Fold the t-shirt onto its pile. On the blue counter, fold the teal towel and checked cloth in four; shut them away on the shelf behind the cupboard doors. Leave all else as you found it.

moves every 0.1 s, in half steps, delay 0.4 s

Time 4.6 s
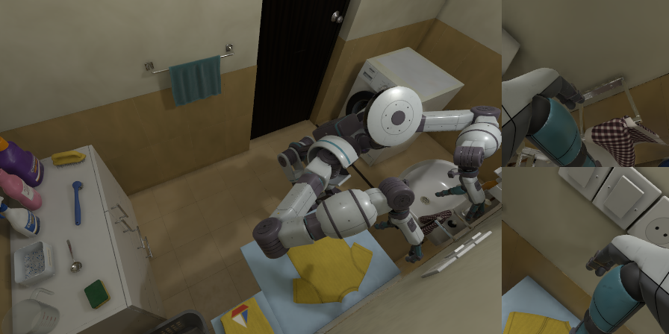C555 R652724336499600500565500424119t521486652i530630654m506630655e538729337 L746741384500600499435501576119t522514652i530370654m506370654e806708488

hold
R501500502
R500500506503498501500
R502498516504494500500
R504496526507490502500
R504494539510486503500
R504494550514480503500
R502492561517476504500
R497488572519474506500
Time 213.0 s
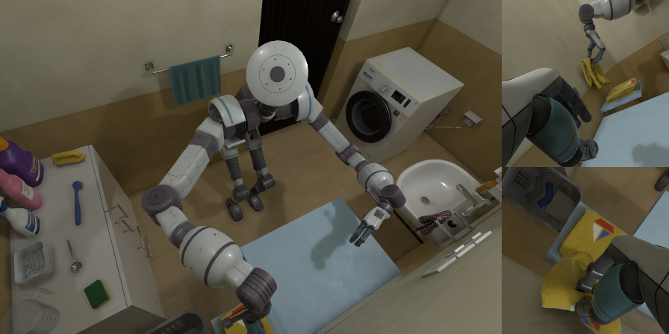C555 R531733254541551425476586545000t522545654i534563655m505563654e439708356 L637766352460579453552561560031t522468653i530416654m506416654e667790490

R482538530e457512523
R480530538497500499500e459510522
R480532538497498499500e461512521
R482534537e458510524
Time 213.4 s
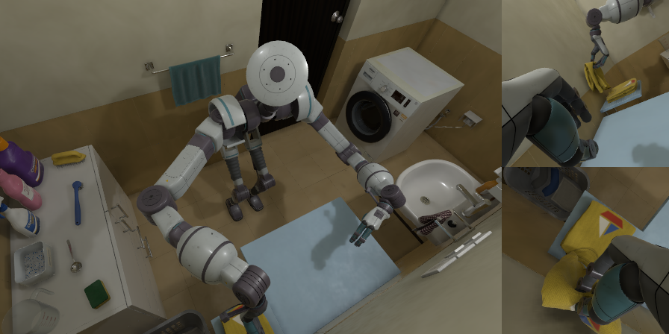C555 R530741254543543421479590537000t522545654i534563655m505563654e433713358 L637766352460579453552561560031t522468653i530416654m506416654e667790490

R480536533497500499500
R482538532497500499500
R483536530
R485532527497500499500
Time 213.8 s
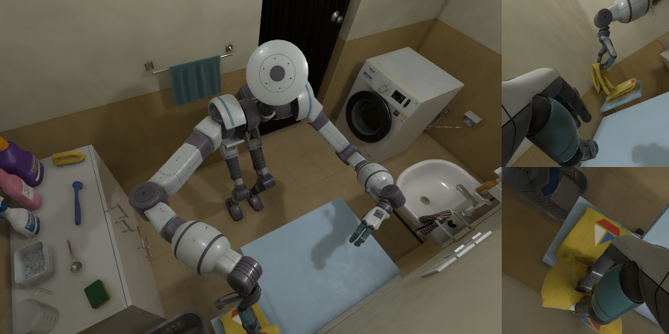C555 R526748261544540420481592535000t522545654i534563655m505563654e424716363 L637766352460579453552561560031t522468653i530416654m506416654e666790490

R490528523
R491520516499498498500
R497510508
hold
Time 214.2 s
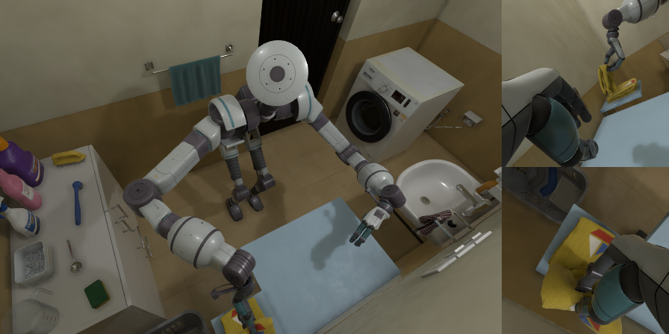C555 R523755268544538419481592534000t522545654i534563655m505563654e417718367 L637765352460579453552561560031t522468653i530416654m506416654e667790490

hold
hold
hold
hold
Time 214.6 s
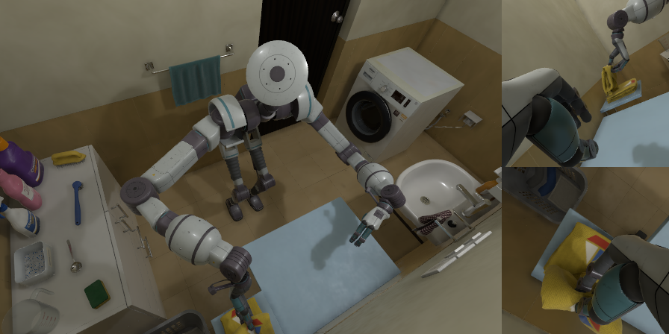C555 R521759271545537419482593533000t522545654i534563655m505563654e413719370 L637766352460579453552561560031t522468653i530416654m506416654e667790490

R497506503
R495512508
R492520512497500499500
R490522514
R489526517497500499500
R490528519497500499500
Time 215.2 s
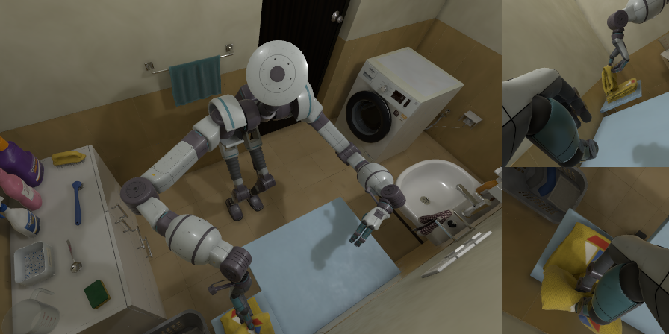C555 R521760271545538419482593533000t522545654i534563655m505563654e413719370 L637766352460579453552561560031t522468653i530416654m506416654e667790490

R490530519
R490530519497500499500
R490530519
R490530519497500499500
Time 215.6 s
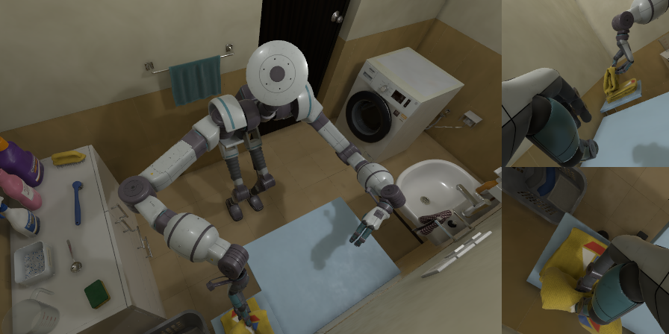C555 R519764274545536418483593531000t522545654i534563655m505563654e410720372 L637766352460579453552561560031t522468653i530416654m506416654e667790490

R490528519497500499500
R489530517496500500500
R491530516497500499500
R490526514497500499500
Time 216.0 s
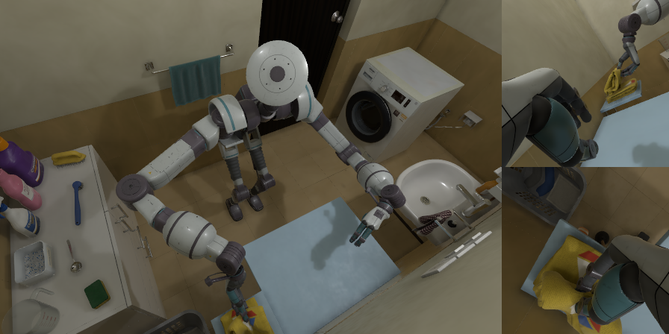C555 R517771278545534418484594530000t522545654i534563655m505563654e407722375 L637766352460579453552561560031t522468653i530416654m506416654e667790490

R492522514497500499500
R495516510
R498508505
hold
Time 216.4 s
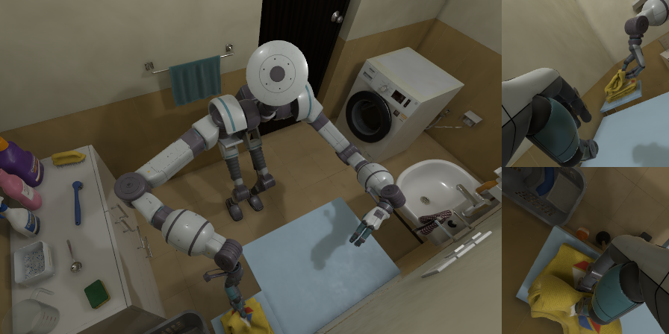C555 R515776281545532417485595528000t522545654i534563655m505563654e404723378 L637766352460579453552561560031t522468653i530416654m506416654e667790490

R500502500
hold
hold
hold
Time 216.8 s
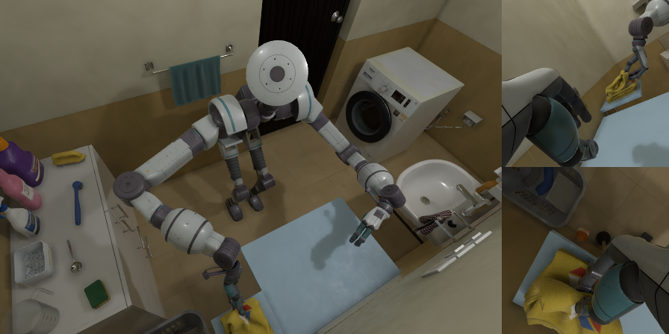C555 R514779283545531416485595527000t522545654i534563655m505563654e402724379 L637766352460579453552561560031t522468653i530416654m506416654e667790490

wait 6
R500498500t502528489i495483492m502491496
R501496502t501516494i496493496m501501498
R501496502t500497499i496511500m501512500
R499496503499498498500t499487500i497523502m500520501
R498496501t500484500i498514499m500518500
R499496503t500486500i498515499m500514500
R499498503t500494500i499505499
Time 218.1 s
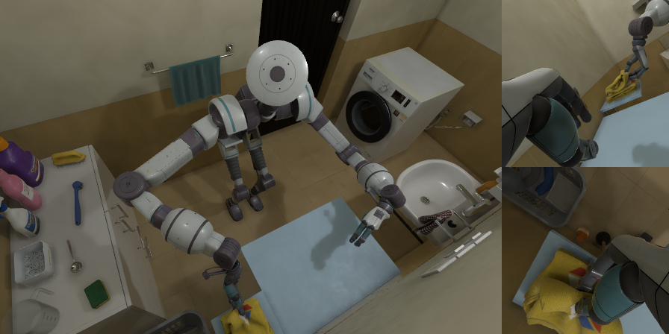C555 R514779283545531416485595527000t522545653i533565655m506566654e402724379 L637766352460579453552561560031t522468653i530416654m506416654e667790490

R499500503t500499500i500504500m500507501
R497500503m500506501
R498500505
R498498505
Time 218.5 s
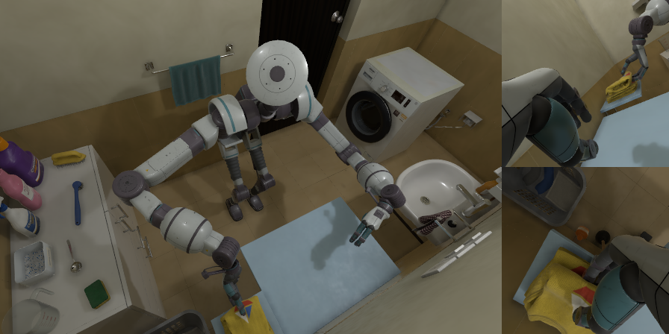C555 R514778284546530417486595527032t521530653i530584654m506583653e401723380 L637765352460579453552561560031t522468653i530416654m506416654e667790490

R498498505
Rm500500501
Rm500497500
hold
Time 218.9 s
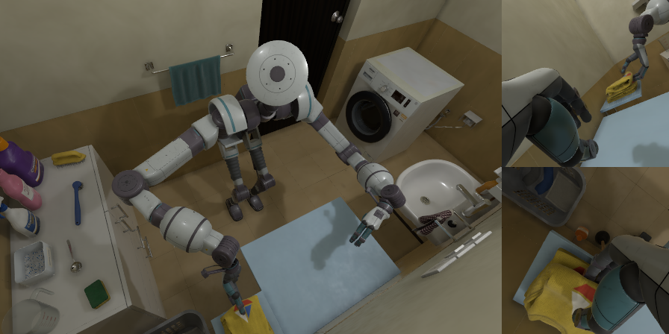C555 R514777284546531417486595527036t521530653i530586654m506587654e401723381 L637766352460579453552561560031t522468653i530416654m506416654e667790490

hold
Rm500498500
hold
R498500505
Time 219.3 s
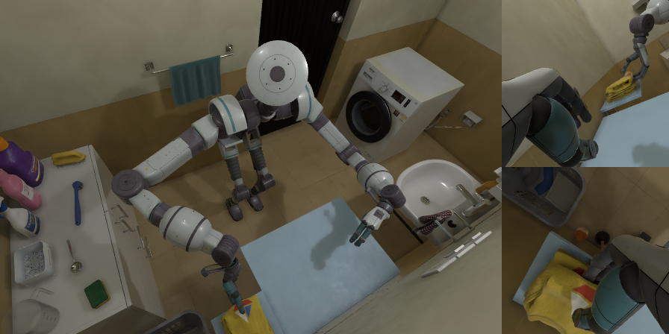C555 R513777285546530417485595527036t521530653i530586654m506588655e400723381 L637766352460579453552561560031t522468653i530416654m506416654e667790490

R492500514
R486500525e483488517
R482500532
R480498538
R479500540503500501500
R480488538503500503500
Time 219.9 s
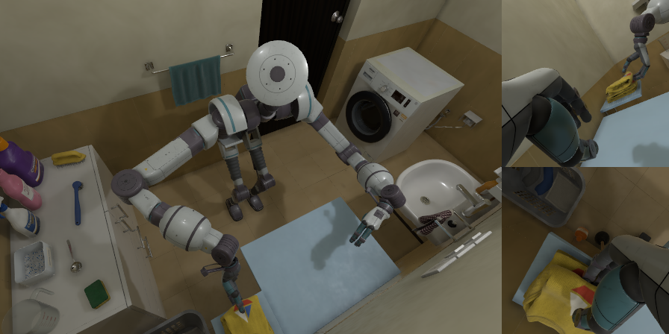C555 R513777286546531417485595527035t521530653i530586654m506585655e399723382 L637766352460579453552561560031t522468653i530416654m506416654e667790490

R481480535508500503500
R485468529511500507500
R488462524514500508500
R491460521514500508500
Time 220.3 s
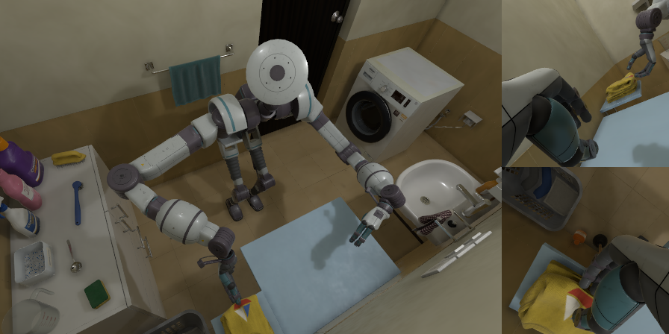C555 R509777293546531417485595527035t521530653i530586654m506585655e395721387 L637766352460579453552561560031t522468653i530416654m506416654e666789490

R492462518513500506500
R494468513510500505500
R495474508508500505500
R498486505
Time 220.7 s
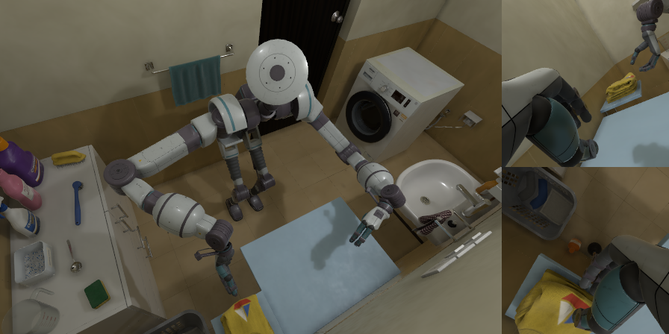C555 R505772300545538419481592533035t521530653i530586654m506585655e392719390 L637766352460579453552561560031t522468653i530416654m506416654e666789490

R501494502503500501500
hold
hold
hold
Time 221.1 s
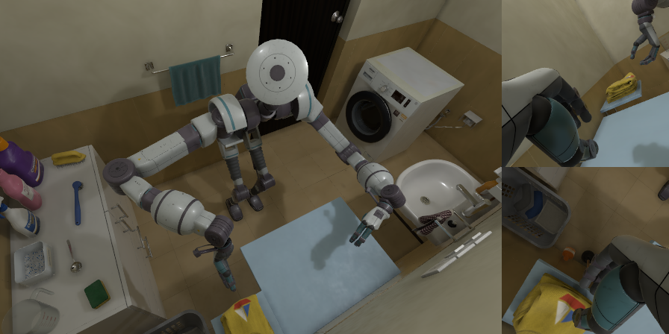C555 R503765303543546422478589540035t521530653i530586654m506585655e392717389 L637766352460579453552561560031t522468653i530416654m506416654e666789490

R500494500 L500494500
R500480500e500494500 L500480500e493494492
R499464498e501484502 L500464500e488480490
R499452498e503476501 L500450500e486466490
R500444500497500499500e503472501 L500440500498500501500e490456491
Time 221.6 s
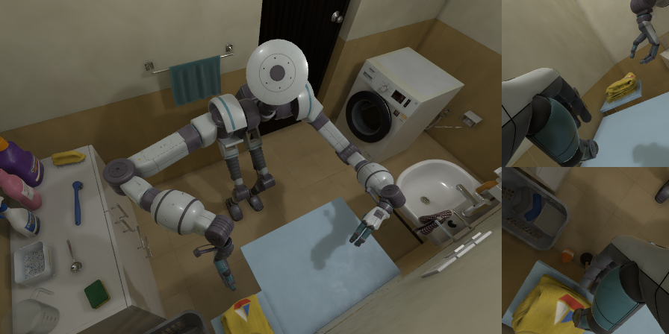C555 R503765303543547423477588541035t521530653i530586654m506585655e392717389 L637766352460579453552561560031t522468653i530416654m506416654e666789490

R500444500e503470501 L500444500e491456493
R500450500e503466501 L500450500e492456495
R500454500e503466501 L500454500499500498500e490456495
R502454499e503464501 L500452500e490454497
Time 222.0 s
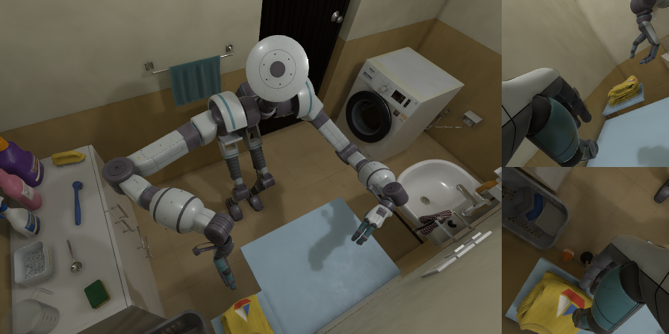C555 R503758303543547423477588541035t521530653i530586654m506585655e393714389 L637759352460579453552562560031t522468653i530416654m506416654e665785488

R500454500e503464501 L498454501e491452499
R500454500e503464503 L500454500e491452499
R500454500e503466503 L500454500e489452498
R500456500e503464503 L500456500e487450501
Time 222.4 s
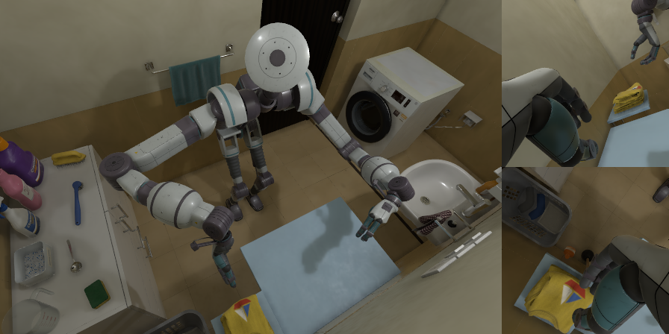C555 R503747303543546422478589540035t521530653i530586654m506585655e393708390 L637747352460578452552562559031t522468653i530416654m506416654e663776487

R500456500e504464505 L500456500e485448501
R500458500e504466505 L500458500e484448502
R500460500e505470507 L500462500e481450501
R501472502e507474506 L500474500e478454504
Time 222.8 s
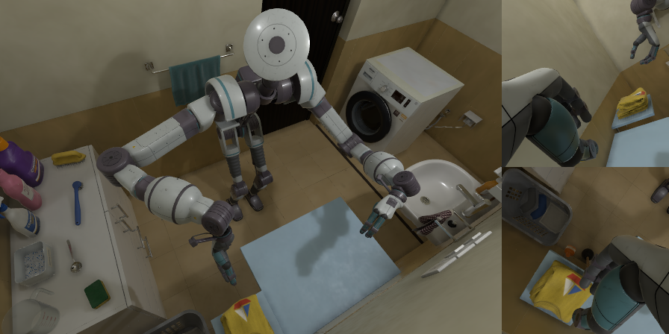C555 R503737303543546422478589540035t521530653i530586654m506585655e393700390 L637737352460578452552562559031t522468653i530416654m506416654e661766487

R501486502501500502500e507480508 L500488500503500501500e474460505
R500504500503500501500e508496503 L498508501e478482504
R500510500503500501500 L500512500e489498500
hold
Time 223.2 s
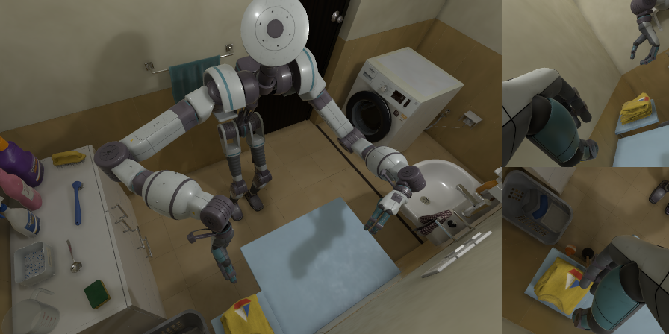C555 R503728303543546422478589540035t521530653i530586654m506585655e394693391 L637728352460578452552562559031t522468653i530416654m506416654e657756487

hold
L500488500
R499498503t500499500i500501500m500502500 Lt500501500i500499500m500499500
R508506505503504497500t500495500i500505500m500505500 L497502503503500501500t500504500i500496500m500496500
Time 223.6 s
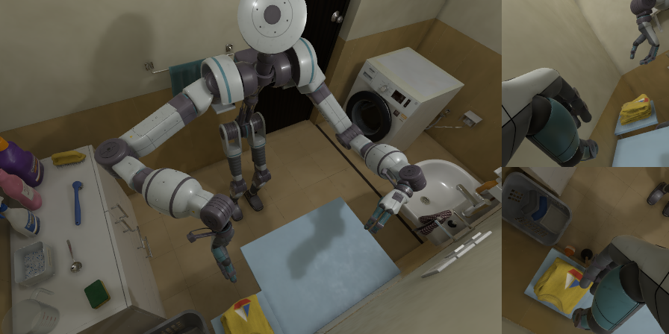C555 R503728304543547423477588541035t521530653i530586654m506585655e395692392 L637729353459579454551562560031t522468653i530416654m506416654e653752488

R519514512505510492500t500492500i500507500m500508500 L496508506503498503500t500508500i500492500m500492500
R534526521507514485500 L495518508505494507500t500509500i500492500m500492500
R546534530509518479500 L492524514505492509500i500494500m500494500
R552540536512522476500t500499500 L489524517506492511500
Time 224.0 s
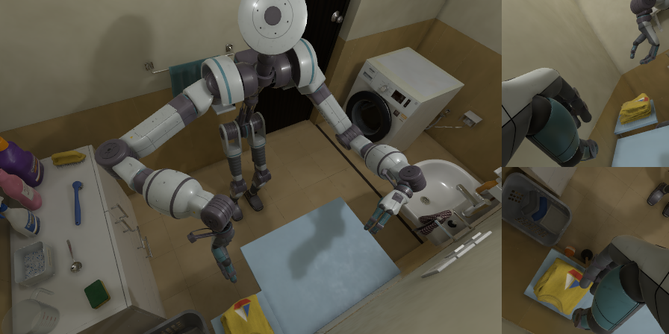C555 R503727304543547423477588541035t521530653i530586654m506585655e395692392 L637729352460579453551562560031t522468653i530416654m506416654e653752488

R555544537516524475500i500501500 L487528518508492510500
R557548538515524473500 L489530517509492512500
R558548540515524473500 L489530517509492512500
R554546541518524474500 L489532517507490512500
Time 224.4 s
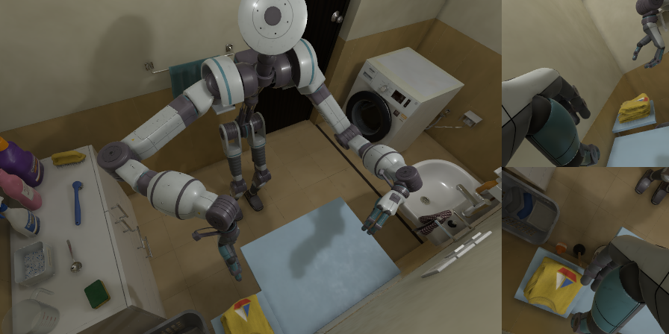C555 R509733307540547421490587547049t521523653i530592654m506593655e397695391 L636732354458578454547562563048t522476653i530408654m506408654e652754491

R550542543518524474500 L487530518506490511500
R546540542519524476500 L488530519508490510500
R541538546521524477500 L488528519508492510500
R539536547523522476500 L488528519507492512500
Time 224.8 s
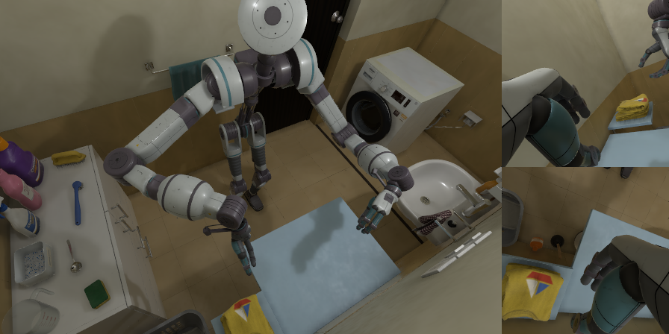C555 R521742315535549420515581557050t521523653i530593654m506593655e401701390 L633738358454578457538561569050t522477653i530407655m506407654e650759497

R537534546523522476500 L488530519507490512500
R537534546521524477500 L489528521507490512500
R537534546521524477500 L489526521506490511500
R537534546524522478500 L489526521506492511500
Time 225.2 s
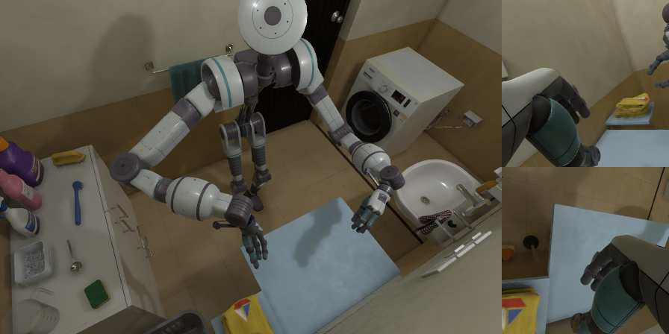C555 R530751325530556422539567563050t521523653i530593654m506593655e403707389 L631744362452576457528560575050t522477653i530407655m506407654e648763504

R534532545524522478500 L489524521506492511500
R532528544525522480500 L490526523509490512500
R528524545525522480500 L490524523507490512500
R525518544525522482500 L490524523507490512500
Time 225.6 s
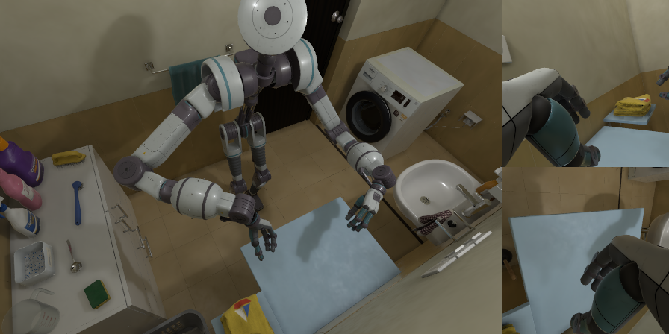C555 R537759335526563427559549564050t521523653i530593654m506593655e404713391 L628750366448574457518558579050t522477653i530407655m506407654e645767511

R523518545527524481500 L488524524507490512500
R523518543527524481500 L490522523506490511500
R523520543527522481500 L490522525506492511500
R523518543527522481500 L490520525507492512500
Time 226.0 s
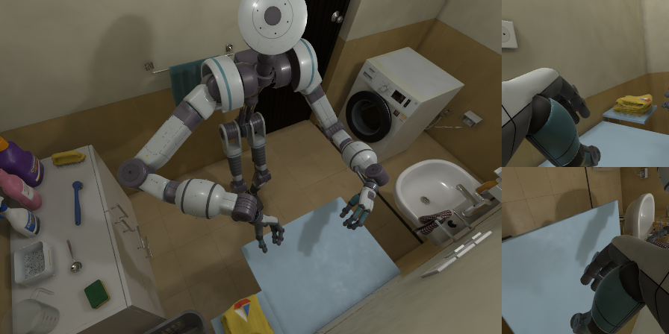C555 R544765344525572436575528560050t521523653i530593654m506593655e405719393 L626756370445572457508555583050t522477653i530407655m506407654e642771518

R523518543527522481500 L490520525507490512500
R520516542525522482500 L488518526504490511500
R517514540525522482500 L489518528504490511500
R515512539528522483500 L489518528505490513500
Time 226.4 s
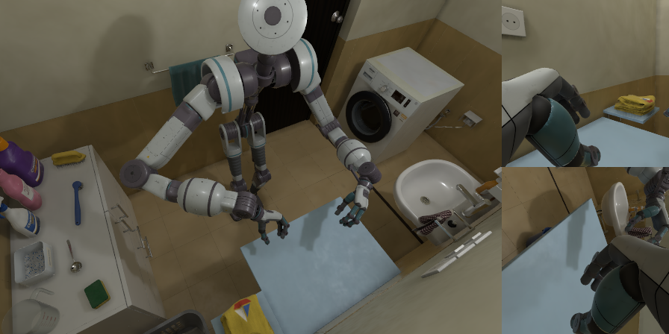C555 R548769354525581447586506550050t521523653i530593654m506593655e405724396 L624760375442569457497552586050t522477653i530407655m506407654e639773526

R512508536530522482500 L491516527505490513500
R510506533530522482500 L491516527507490512500
R509506531529522485500 L491516527507490512500
R508504531529522485500 L491516527504490511500
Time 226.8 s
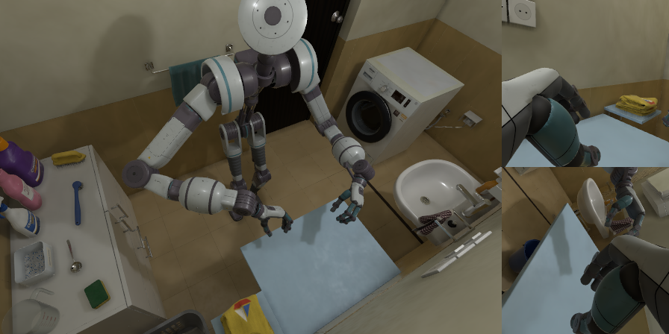C555 R553773363528587459593486535050t521523653i530593654m506593655e404729400 L621764381439566455487548587050t522477653i530407655m506407654e635776534

R508504533529522485500 L490514530504492511500
R508504533528520483500 L490512530504490511500
R508504533530520482500 L490510530505490513500
R508506531530522484500 L490512530505490513500
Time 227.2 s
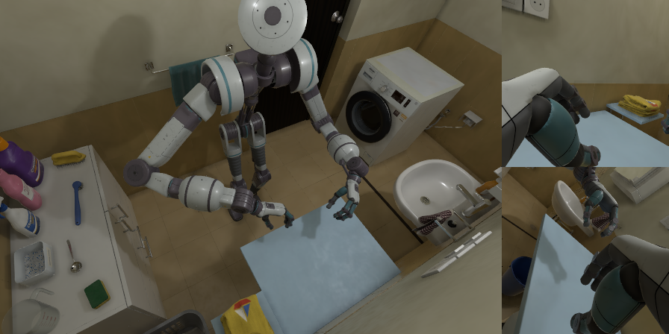C555 R555774370533591474594470515050t521523653i530593654m506593655e402733405 L619767386437562453476542588050t522477653i530407655m506407654e630778541

R505504530529522485500 L492510531504490511500
R503500525529522485500 L492510531504490511500e462510536
R498498522530520484500 L491508531503490514500
R494498519530520484500 L491508531503490514500
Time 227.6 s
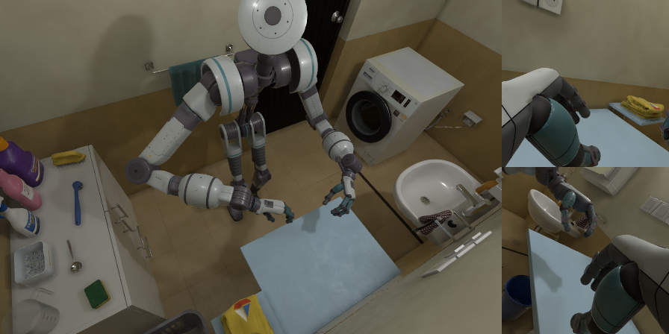C555 R557775378541590488591458494050t521523653i530593654m506593655e400738411 L617770392435558450467537587050t522477653i530407655m506407654e625780549

R492498518530522484500 L491508531504490511500
R494498517529522485500 L491506531504490511500
R494498517529520485500 L491504533502490512500
R494496519530520484500 L491502533502490512500
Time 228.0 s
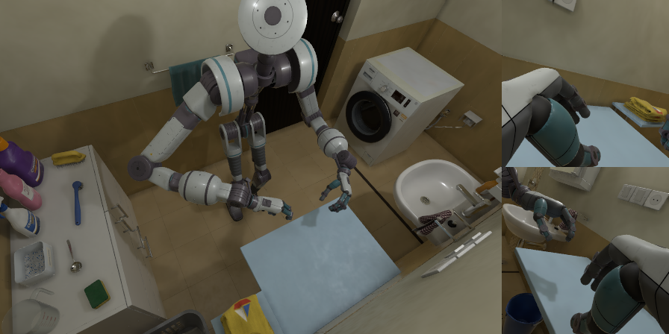C555 R557775384550587501583453471050t521523653i530593654m506593655e399745420 L615772398434553447457531585050t522477653i530407655m506407654e617781557

R492496518530522484500 L493502533502490512500
R492498518530522484500 L491502533503490514500
R489498517529520485500 L492502535503490514500
R487496516529520485500 L494500534502490512500
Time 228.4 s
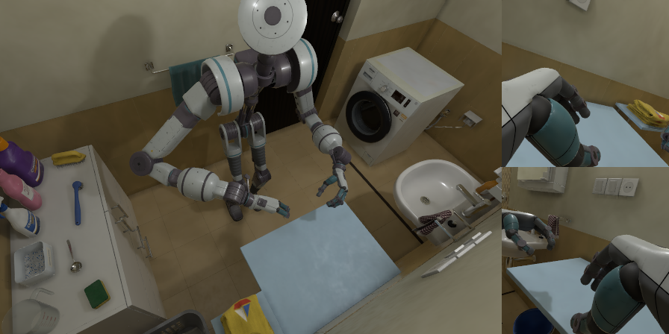C555 R556774387560579511572453449050t521523653i530593654m506593655e397750432 L613773405434549443449525582050t522477653i530407655m506407654e610782565

R483496511530522484500 L494498534502490512500
R478498509530522482500 L492496535501490513500
R475498507528522483500 L490496536501490513500
R472498506528522483500 L492494535501490513500e447496531
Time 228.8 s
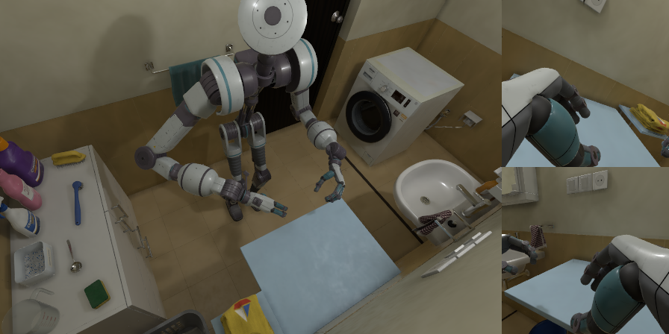C555 R554773391570568519558459429050t521523653i530593654m506593655e397758446 L612773412434544439441519578050t522477653i530407655m506407654e602782572

R472496506530522482500 L492494535503490514500
R472496506530522482500 L492492535503490514500
R472496506529520485500e524520591 L493492537501490513500
R474496505527520486500e526518586 L492492535500490511500
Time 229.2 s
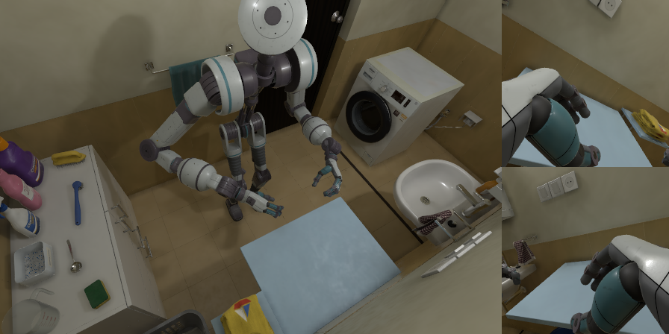C555 R550771393581555520542470414050t521523653i530593654m506593655e397762463 L610772419435539435434513574050t522477653i530407655m506407654e592781579

R477496507527520486500e526514580 L493492533500490511500
R481498505521516488500e523512566 L495494526502492510500
R486498503515512490500 L497494520501496508500
R492500501509506495500 L498496511500498504500
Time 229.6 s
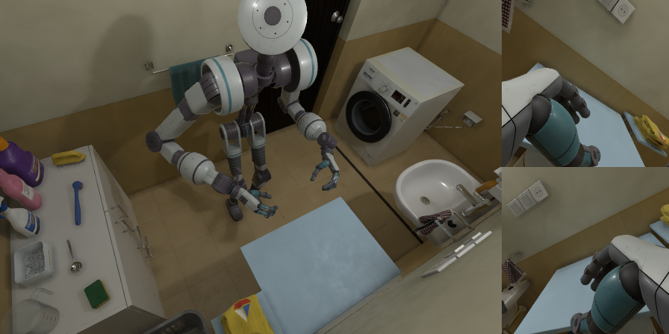C555 R544770394590541518526485404050t521523653i530593654m506593655e400766481 L609770426436533430428505569050t522477653i530407655m506407654e581780586

hold
hold
R500502500500500500500 L499502498
hold
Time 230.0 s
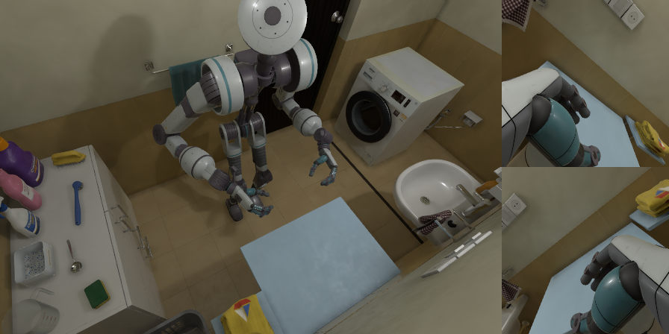C555 R540769395595530513514499401050t521523653i530593654m506593655e405768495 L607769432438530427424500564050t522477653i530407655m506407654e573778590

B502500497
B508500488
B518499473
B529498456
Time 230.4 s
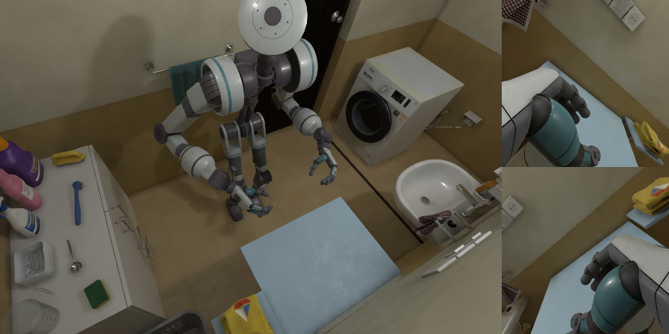C555 R539769395595529512513500401050t521523653i530593654m506593655e405768496 L607769432438529427423499564050t522477653i530407655m506407654e573777591

B538497442
B545497432
B549496427
B549496426
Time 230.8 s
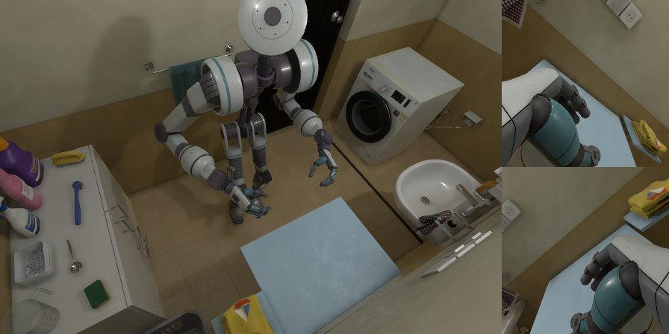C555 R537769392595529509509500400050t521523653i530593654m506593655e406768497 L606768428436529429425500567050t522477653i530407655m506407654e577777586

B546496429
B541497437
B534498448
B524499463
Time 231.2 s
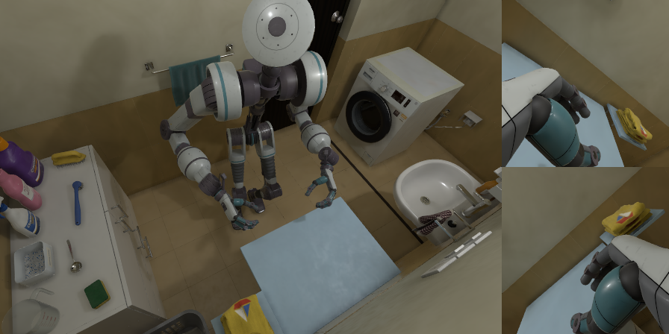C555 R522769374595529492491500400050t521523653i530593654m506593655e412768502 L596769396424529442439499579050t522477653i530407655m506407654e597777558

B513499479
B504499492
B500499493
B500500485
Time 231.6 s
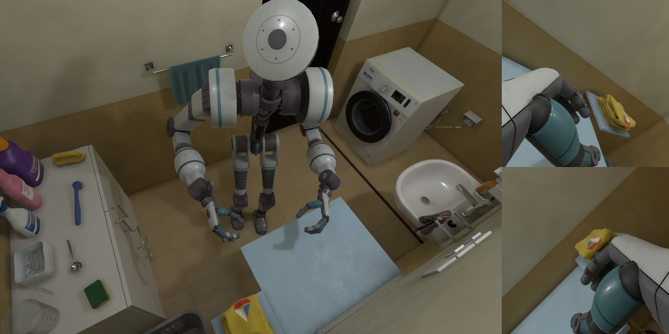C555 R504769360592529474473501404050t521523653i530593654m506593655e419768506 L581769368415529457455499589050t522477653i530407655m506407654e611777527

B502499475
B504499466
B505498457
B506497449
